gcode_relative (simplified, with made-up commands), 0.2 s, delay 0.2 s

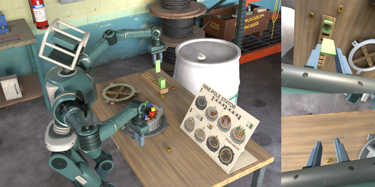R 361 -301 133, 0 0 -100, -49 87 0, 30. L 568 378 227, 2 1 -100, -93 -36 -2, 33. Base. Camera 279 -1450 1130, 7 85 -53, 99 -12 -5

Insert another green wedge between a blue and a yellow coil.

T2 G91 G1 X-13.6 Y-52.5 Z0.0 A0.0 B0.0 C0.0 S26.9
